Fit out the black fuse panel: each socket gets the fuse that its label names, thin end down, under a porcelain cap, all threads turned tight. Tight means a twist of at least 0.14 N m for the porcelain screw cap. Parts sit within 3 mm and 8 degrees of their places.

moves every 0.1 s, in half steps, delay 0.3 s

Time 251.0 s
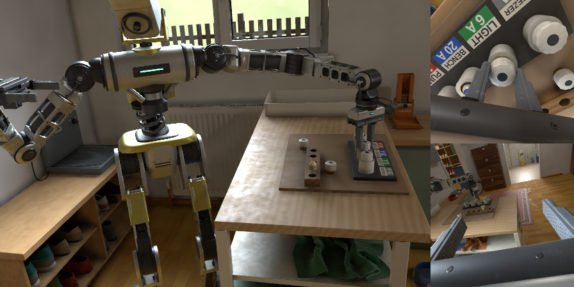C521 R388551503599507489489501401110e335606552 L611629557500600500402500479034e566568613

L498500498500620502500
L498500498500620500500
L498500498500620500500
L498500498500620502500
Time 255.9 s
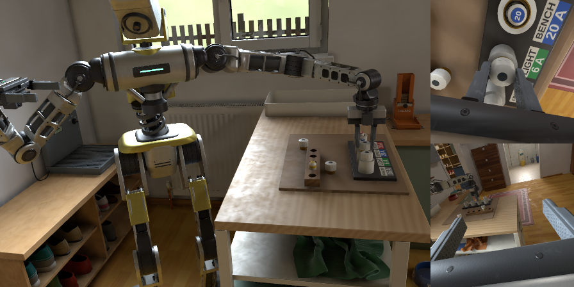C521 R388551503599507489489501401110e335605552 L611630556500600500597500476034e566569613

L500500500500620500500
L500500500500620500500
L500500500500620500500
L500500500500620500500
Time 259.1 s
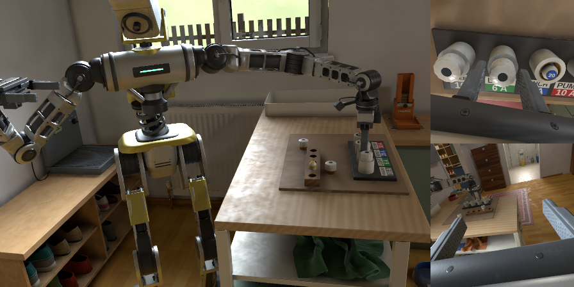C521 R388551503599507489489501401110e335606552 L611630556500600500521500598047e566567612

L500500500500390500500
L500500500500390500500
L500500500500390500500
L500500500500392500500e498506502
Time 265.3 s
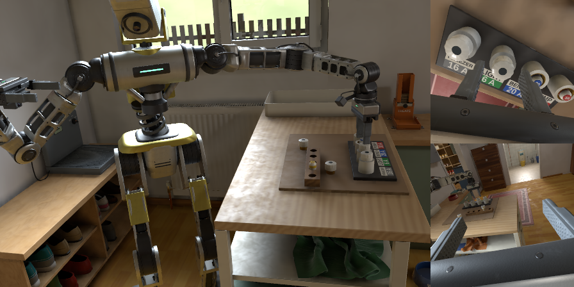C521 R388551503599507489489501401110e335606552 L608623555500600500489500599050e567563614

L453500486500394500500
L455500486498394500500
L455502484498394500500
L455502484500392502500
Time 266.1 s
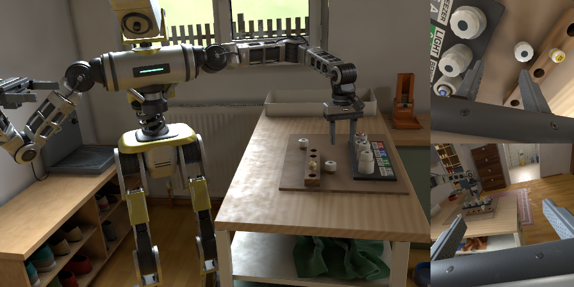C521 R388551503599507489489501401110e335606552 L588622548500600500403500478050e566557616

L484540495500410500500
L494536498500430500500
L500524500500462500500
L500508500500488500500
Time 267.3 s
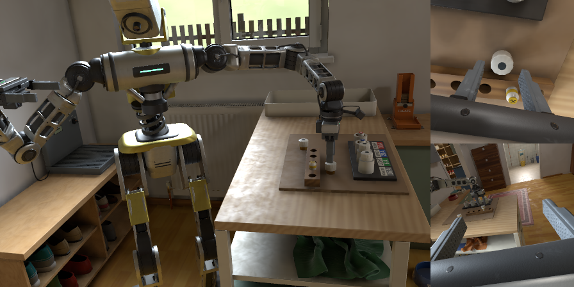C521 R388551503599507489489501401110e335606552 L581635546500600500467500406050e566565615

L500508500
hold
hold
L500500500500500500475
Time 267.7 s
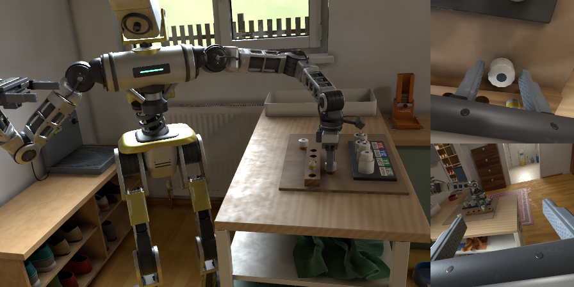C521 R388551503599507489489501401110e334606552 L581641546500600500467500406050e566569614

hold
hold
hold
hold
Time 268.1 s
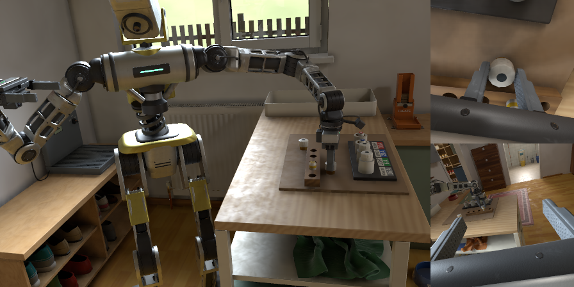C521 R388551503599507489489501401110e334606552 L581641546500600500467500406034e566568614

hold
L500476500500490500500
L500450500500474500500
L500424500500448500500
L504412504500424500500
L525420521500412500500
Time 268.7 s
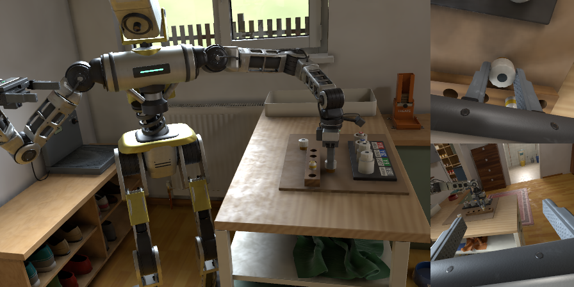C521 R388551503599507489489501401110e334606552 L581637546500600500473500404034e566567614

L548442540500410500500
L567470553500408502500
L575492560500408500500
L579504562500410500500
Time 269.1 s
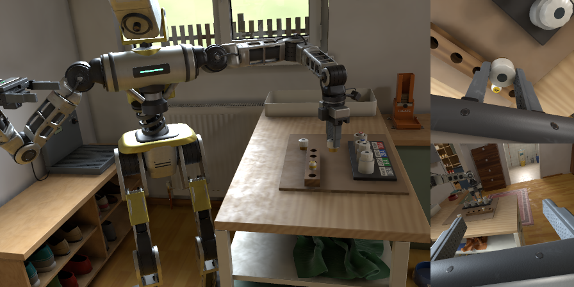C521 R388551503599507489489501401110e334606552 L586619550500600500536500407034e566550618

L579504562500410500500
L577504562502410500500
L573508560502416500500
L554520545500434498500
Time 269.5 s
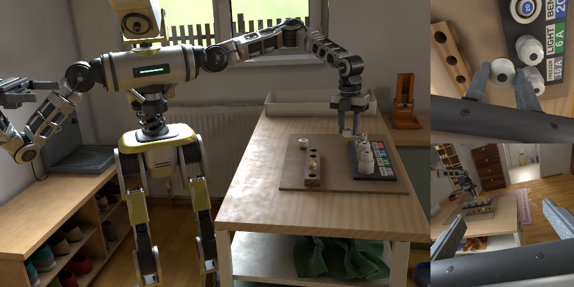C521 R388551503599507489489501401110e334606552 L603619563500600499587500452034e564541620

L531530526500454498500
L513522511502478500500
hold
L500500500500500500500
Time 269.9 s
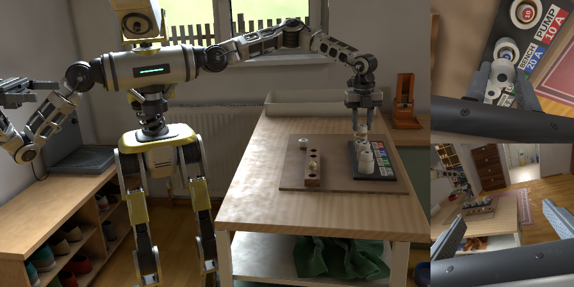C521 R388551503599507489489501401110e334606552 L615623573500600500600500501034e565543620

hold
hold
L500508500
L500518500
L500526500
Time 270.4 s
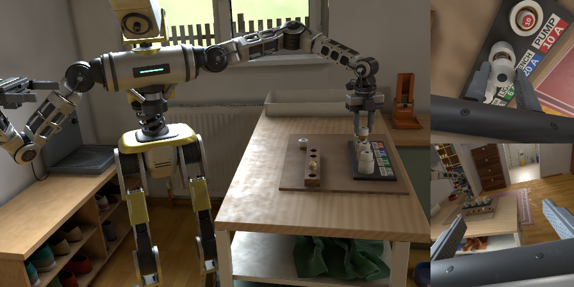C521 R388551503599507489489501401110e334606552 L615624574500600500600500503034e565544619

L500524500500508500500
L500514500500546500500
L500504500500588500500
L500504500500608500500
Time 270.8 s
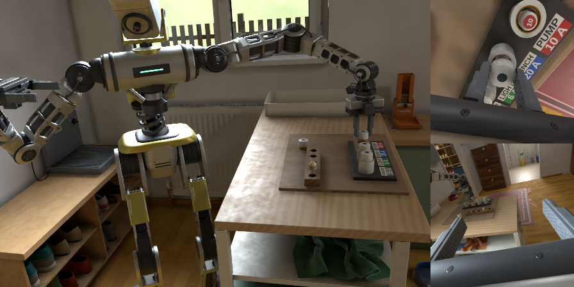C521 R388551503599507489489501401110e334606552 L615628574500600500600500501034e565547619

L500504500500612500500
L500504500500612500500
L500502500500612500500
L500502500500614500500
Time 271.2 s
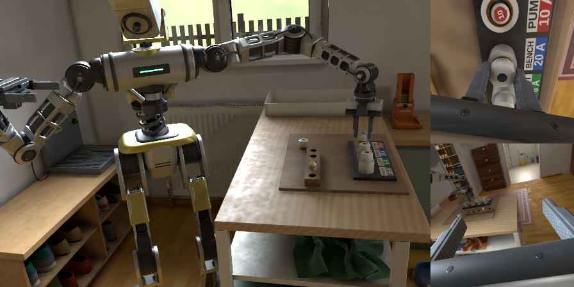C521 R388551503599507489489501401110e334606552 L615628574500600500576500435034e565548619

L500502500500614500500
L500502500500612500500
L500502500500612500500
L500502500500612500500
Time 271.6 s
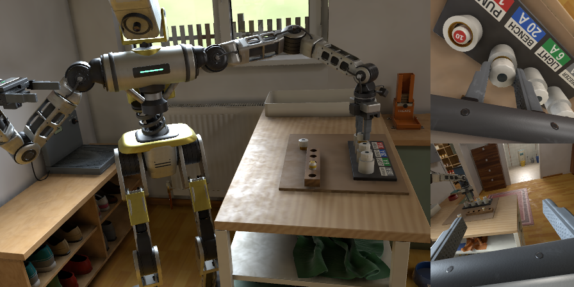C521 R388551503599507489489501401110e334606552 L615629574500600500501500400034e565548619

L500502500500612500500
L500502500500612500500
L500502500500612500500
L500502500500612500500
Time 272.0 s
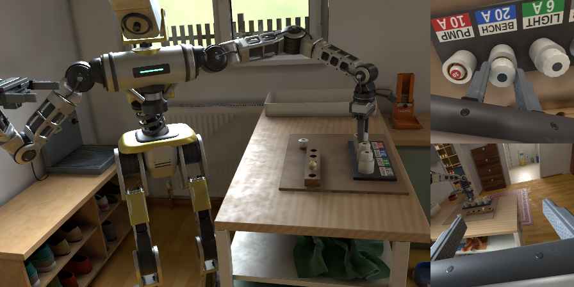C521 R388551503599507489489501401110e334606552 L615629574500600500427500432034e565548620

L500502500500612500500
L500502500500612500500
L500502500500612500500
L500502500500612500500
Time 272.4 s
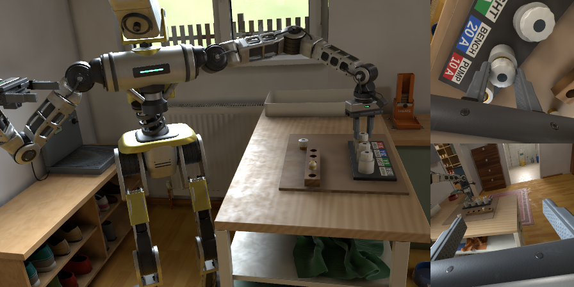C521 R388551503599507489489501401110e334606552 L615629574500600500400500509034e565548620

L500500500500612500500
L500500500500612500500
L500500500500612500500
L500500500502610500500
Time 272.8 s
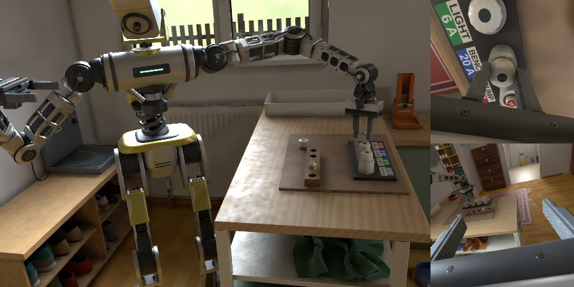C521 R388551503599507489489501401110e334606552 L615629574500600500440500580034e565549620

L500500500502604500500
L500500500500566500500
L500500500500524500500
hold
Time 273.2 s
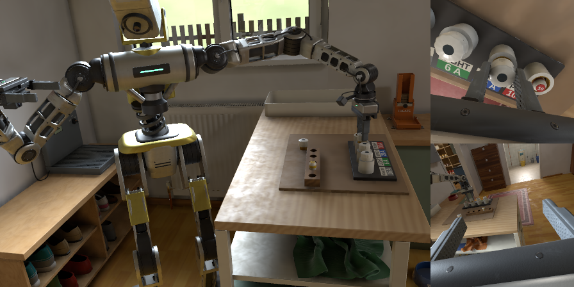C521 R388551503599507489489501401110e334606552 L615629574500600500507500600034e565549620

hold
L500500500500500500513
hold
hold
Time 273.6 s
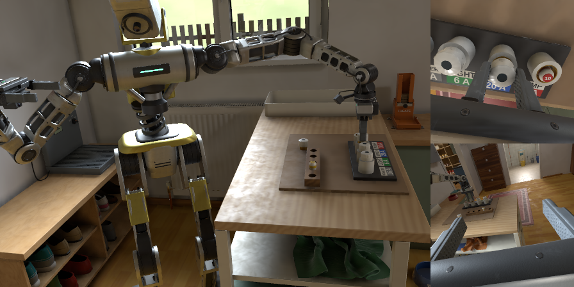C521 R388551503599507489489501401110e334606552 L615629574500600500527500596034e565549620

hold
L500500500500492500500
L500500500500450500500
L500500500500404500500
L500500500500384500500
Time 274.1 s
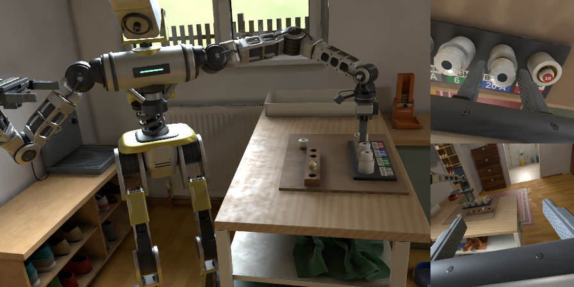C521 R388551503599507489489501401110e334606552 L615629574500600500526500597047e565549620

L500498500500382500500
L500498500500380500500
L500500500500380500500
L500500500500380500500
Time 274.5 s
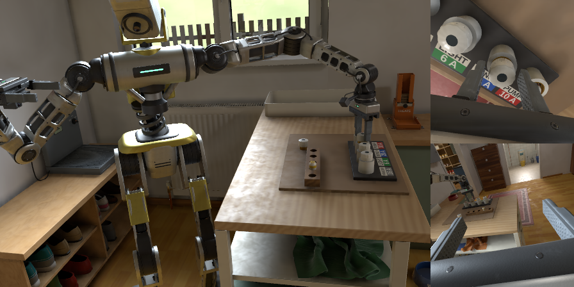C521 R388551503599507489489501401110e334606552 L615629574500600500459500591047e565549620

L502498500500380500500
L500498500500380500500
L500500500500380500500e500504502
L500500500500380500500
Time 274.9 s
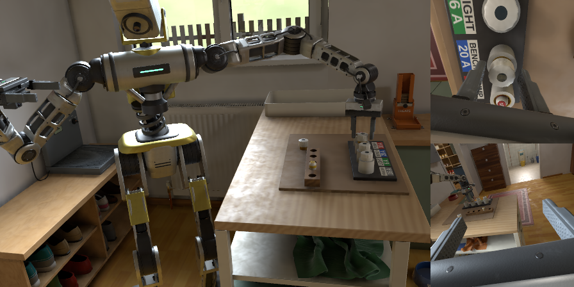C521 R388551503599507489489501401110e334606552 L615629574500600500403500525047e565548620

L500500500500380500500
L500500500500380500500
L500500498500380500500
L500500500500380500500
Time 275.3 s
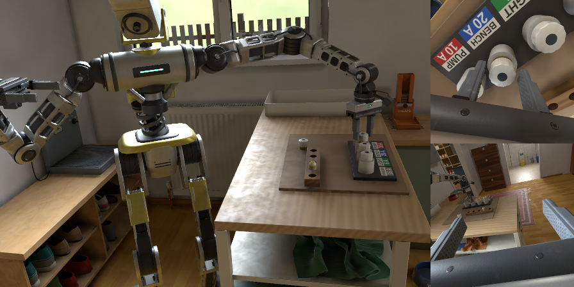C521 R388551503599507489489501401110e334606552 L615629574500600500420500440047e565548620

L500500500500380500500
L500500500500380500500
L500500500500380500500
L500500500500380500500
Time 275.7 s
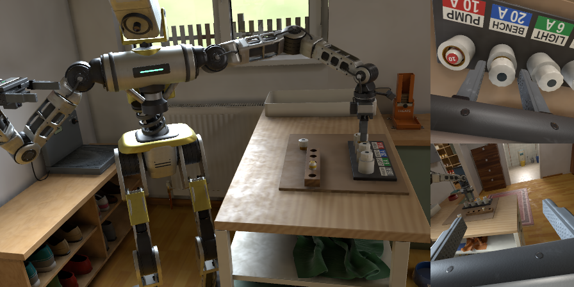C521 R388551503599507489489501401110e334606552 L615629574500600500498500400047e565548619

L500500500500380500500
L500500500500380500500
L500500500500388500500
L500500500500430500500
